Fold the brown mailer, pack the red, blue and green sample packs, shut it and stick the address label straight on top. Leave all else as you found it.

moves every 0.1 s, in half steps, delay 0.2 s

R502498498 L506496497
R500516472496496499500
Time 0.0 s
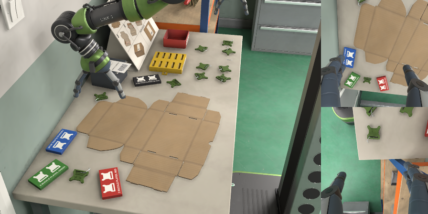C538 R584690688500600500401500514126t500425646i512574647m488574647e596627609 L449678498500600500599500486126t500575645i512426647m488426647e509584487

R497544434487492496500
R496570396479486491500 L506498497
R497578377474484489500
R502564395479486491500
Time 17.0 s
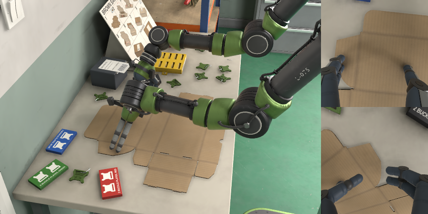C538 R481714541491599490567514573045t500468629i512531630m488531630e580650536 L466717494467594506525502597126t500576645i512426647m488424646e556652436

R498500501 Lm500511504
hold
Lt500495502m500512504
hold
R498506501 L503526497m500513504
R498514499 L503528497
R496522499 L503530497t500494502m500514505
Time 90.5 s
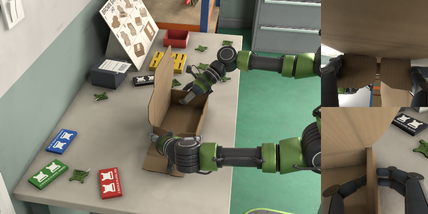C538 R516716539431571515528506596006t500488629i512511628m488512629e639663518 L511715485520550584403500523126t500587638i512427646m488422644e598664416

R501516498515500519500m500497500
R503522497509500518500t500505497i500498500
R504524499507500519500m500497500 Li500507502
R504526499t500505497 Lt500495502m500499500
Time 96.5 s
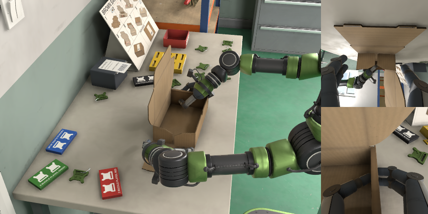C538 R516716539429566525527493596005t500488629i512512630m488510630e642662519 L504706463527558577408493538116t500567646i512434647m488434647e591663416

L497474472459572569500t500488500i500512500m500511500
L496482476462574566500t500488499i500512500m500511500
L495494483464578559500t500488494i500512494m500512496
L493510489468584550500t500488489i500512490m500512492
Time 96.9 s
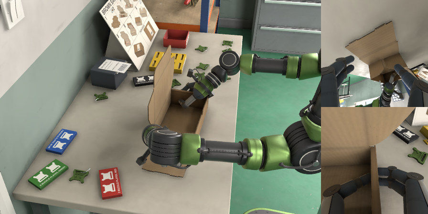C538 R516716539429566525527493596005t500488629i512512630m488510630e642662519 L503703457521587545443473578084t500551646i512450647m488449647e587663417

L491524498470588541500t500488486i500513485m500513485
L490534503472588535500t500496498i500501500m500502499
L491542505475582530500t500492498i500505499m500506498
L495548504482560519500t500498497i500501497m500502496
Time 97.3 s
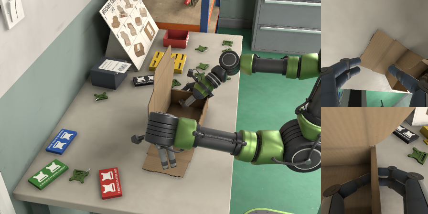C538 R516716539429566525527493596005t500488629i512512630m488510630e642662519 L502704455511597523487479597055t500536635i512465637m488464638e583662418

L497552503491534511500t500494496i500506496m500506496
L501538502t500490495i500508497m500508497
L502522499t500503500i500498500m500498500
Lt500505499i500498497m500498497
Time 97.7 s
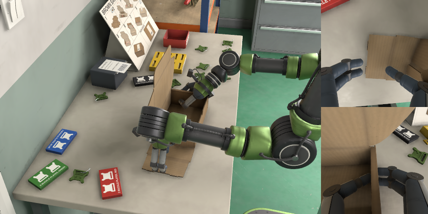C538 R516716540429566525527493596005t500488629i512512630m488510630e642662519 L500712455503600508527491596045t500531632i512469634m488469634e578662420

Lt500506499m500497497
hold
hold
L501506502
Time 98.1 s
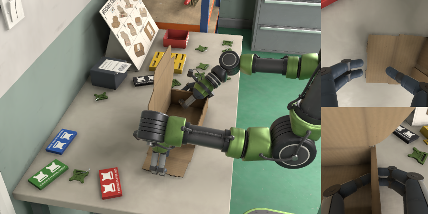C538 R516716539429566525527493596005t500488629i512512630m488510630e642662519 L500715455503600508529492595045t500532630i512470631m488469631e579662420

L501514502
L501522502
L501524502
L501524502
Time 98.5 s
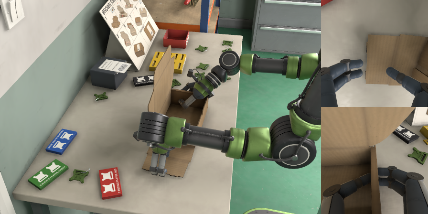C538 R516716539429566525527493596005t500488629i512512630m488510630e642662519 L500717455503600508528492596046t500532629i512469631m488469631e578662420

L501522502
L501516502
L501508504
L502502508
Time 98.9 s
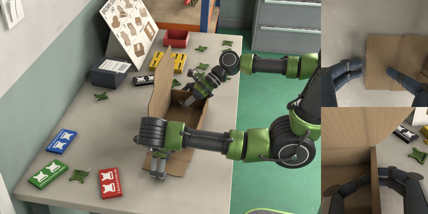C538 R516716539429566525527493596005t500488629i512512630m488510630e642662519 L500720456503600508528492595046t500532629i512469631m488469631e578662420

L506502513
L507500517
L507500517
L506500513
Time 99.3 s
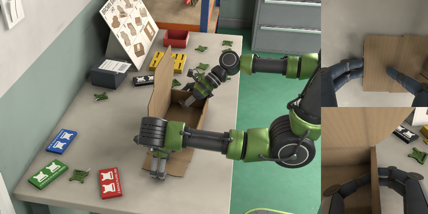C538 R516716539429566525527493596005t500488629i512512630m488510630e642662519 L500721457503600508528492596046t500532629i512469630m488469630e578661420

hold
Lm500503500
hold
Li500504499m500504499
Lm500505499
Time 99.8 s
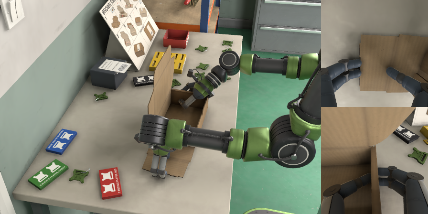C538 R516716539429566525527493596005t500488629i512512630m488510630e642662519 L501721458503600508528492596049t500532629i512466631m488466631e578662420

L503494505i500505499m500506499
L503482505i500506499
L504468507i500506500m500506499
L506460509m500507499
L508456512i500507499
L509458516m500507498
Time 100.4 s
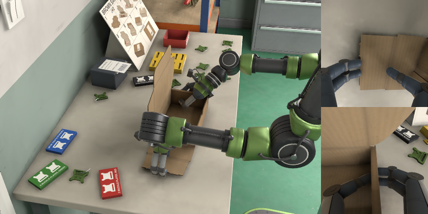C538 R516716539429566525527493596005t500489628i512512630m488510630e642662519 L501718459503600508528492596048t500532629i512467631m488467631e579662420

L508460521504500499500i500507498m500507498
L509464525512500497500m500507498
L510470528519500495500i500507498m500507498
L512474530525500491500
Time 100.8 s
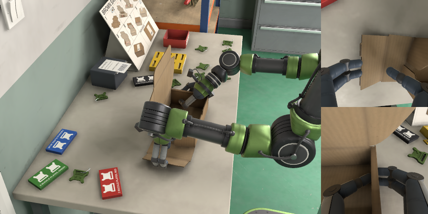C538 R516716540429566525527493596005t500489628i512512630m488510630e642662519 L501711461503600509528491596047t500532629i512468631m488468631e579662421

Rt500503499m500496498 L506486515525500491500
L498502484521502492500
L491522459519500495500
L486538448521500494500i500501501m500501501
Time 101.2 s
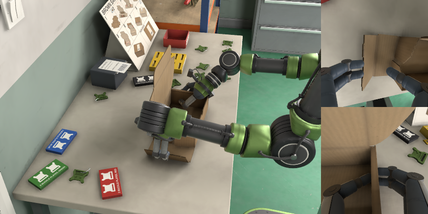C538 R516716540429566525527493596006t500488629i512512630m488510630e642662519 L502707464507597522528477593043t500532629i512473629m488473629e578661420

L487546454525500493500i500496501m500496501
Rt500504498i500496499m500496498 L492552471529500492500i500495501m500495501
L498544486525500493500i500496501m500496501
L501528496
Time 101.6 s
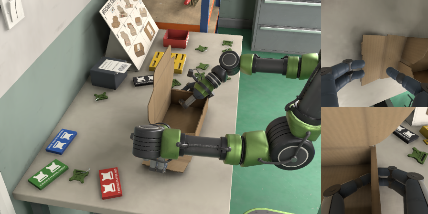C538 R516716540429566525528493596005t500488629i512512630m488510630e642662519 L500713457510594533527465590043t500532629i512472630m488472630e576661418

hold
L502502499502500499500
hold
hold
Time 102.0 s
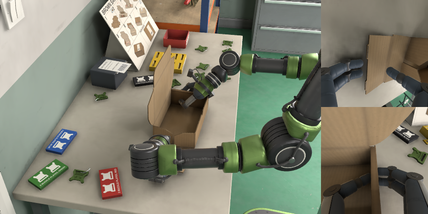C538 R516716539429566525528493596005t500488629i512511630m488510630e642662519 L500717456513590542526457586046t500532629i512470631m488470631e573660417

L504498514504494499500
L505498526508488498500
L507496535512482497500
L508492537514482496500
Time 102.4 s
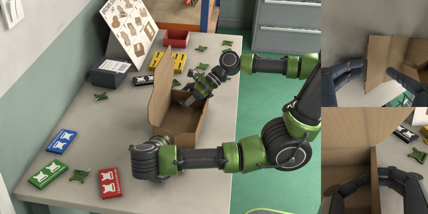C538 R516716539429566525528493596005t500488629i512511630m488510630e642662519 L500717457512589543524455586046t500532629i512470631m488470631e574660417

L508484537516484498500
L509478535518488499500
L509472533519492503500
L513470532522496504500
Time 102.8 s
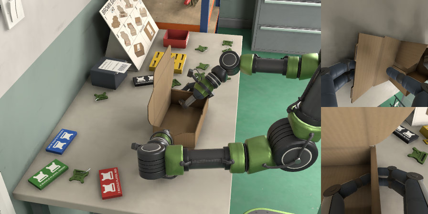C538 R516716539429566525528493596005t500488629i512511630m488510630e642662519 L501716463510586551515448584046t500532629i512469631m488469631e578661417

L515468533521498507500
L516464535519500509500
L519460538512502513500
L522456542507502517500
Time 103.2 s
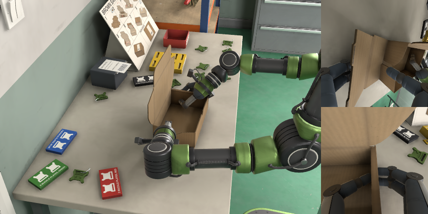C538 R516716539429566525528493596005t500488629i512511630m488510630e642662519 L503710469506579561514439578047t500532629i512469631m488468631e581662417

L525456547500500523500
L527460553494498524500m500502499
L528464557490500525500m500503499
L526468559490504525500
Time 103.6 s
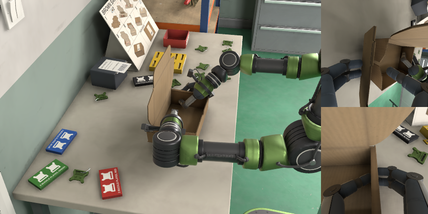C538 R516716539429566525528493596005t500488629i512511630m488510630e642662518 L506703476498577563521438576047t500532629i512469631m488468631e587663417

L525476562489504522500m500503500
L523484560491504519500
L516490545
hold
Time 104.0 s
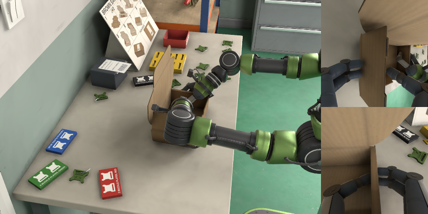C538 R516716539429566525528493596005t500488629i512511630m488510630e642662519 L510698485488580558531447579046t500532629i512469631m488468630e594663417

hold
Lm500505500
hold
hold
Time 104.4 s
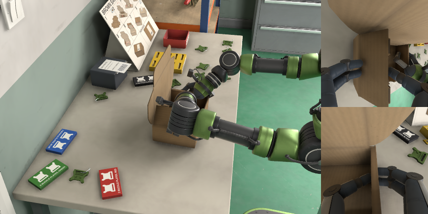C538 R516716539429566525527493596005t500488629i512511630m488510630e642662519 L511698489485581557533450580047t500532629i512469631m488467631e595664417

L496482485510498497500m500506499
L490466463515498496500m500507499
L480466441509492495500
L474478428496488495500
L473496422488486493500
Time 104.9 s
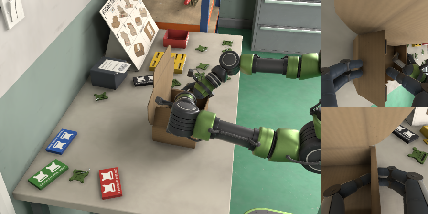C538 R516716539429566525528493596005t500488629i512511630m488510630e642662519 L510694486486578561532446578045t500532629i512469631m488471630e596664417

L472508421486486493500m500501500
L472518421489486497500m500498500
L476524426489488499500m500497500
L483520446m500497500
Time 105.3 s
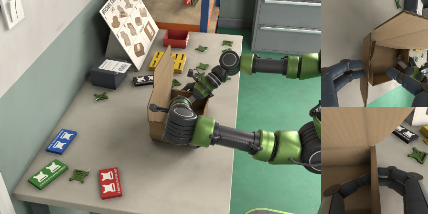C538 R516716539429566525528493596005t500488629i512511630m488510630e642662519 L506693475485581556525448582044t500532629i512469631m488473630e595664417

Lm500498500
hold
hold
hold
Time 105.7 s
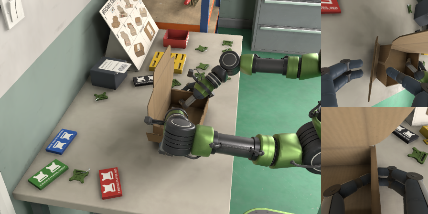C538 R516716539429566525528493596005t500488629i512511630m488510630e642662519 L503697465482584552520452585046t500532629i512469631m488470630e595664417

L468482473510498508500t500496500i500504500m500504500
L438470448521496515500t500495500i500505500
L428490434530494519500t500499500i500501500m500501500
L444526440531492514500t500494498i500504499m500504499
L470560467527492509500t500498500i500502500m500501500
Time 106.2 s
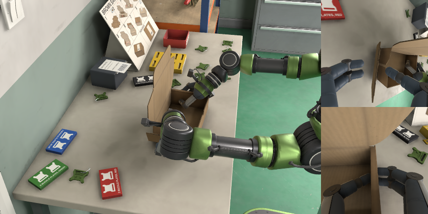C538 R516716539429566525528493596005t500488629i512511630m488510630e642662519 L497694460478579557522447582039t500529629i512472631m488473630e590663416

L491572496522494506500t500495498i500504499m500503499
Ri500496498m500497499 L507568527516494504500t500501501i500500501m500500501
L515558548511494503500i500499500
L520532557509494504500
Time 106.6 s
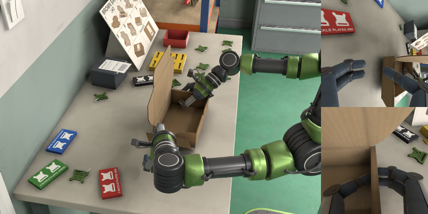C538 R516716539429566525528493596005t500488629i512511630m488510630e642662519 L491701455472569567522437574034t500526628i512475630m488474630e588663415

L520508557509494504500
L520488557509496502500
L519478555509496502500
L518476557510498499500
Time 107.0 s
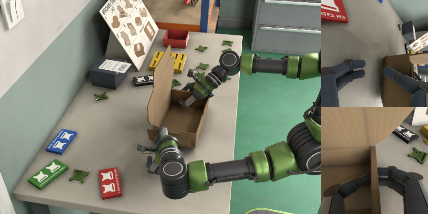C538 R516716539429566525528493596005t500488629i512511630m488510630e642662519 L493708463468564570521432571036t500527629i512474630m488474631e591663416

L518480557514498496500
L518484559515500496500t500501500
L517488555515500496500
L513492540
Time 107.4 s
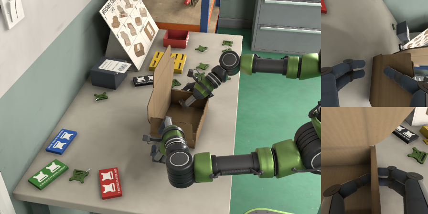C538 R516716539429566525528493596005t500488629i512511630m488510630e642662519 L496704473467560573519428567036t500527629i512474630m488474631e595664417

hold
hold
Lt500501501
hold
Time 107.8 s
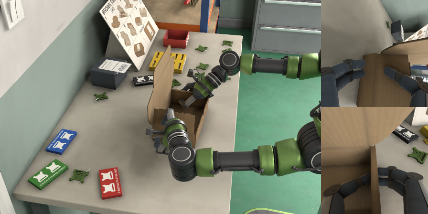C538 R516716539429566525528493596005t500488629i512511630m488510630e642662519 L499703480468555577518424562036t500527629i512474630m488474631e596664417

hold
L507506517
L510512530499500502500
L512516538484498509500
L511516532469496515500
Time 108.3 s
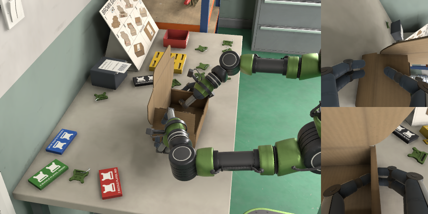C538 R516716539429566525528493596005t500488629i512511630m488510630e642662519 L499703481468555577518424562036t500527630i512474630m488474631e596664417

L509514525456494520500
L507516519448494522500
L506518515445494525500
L505522511445494525500
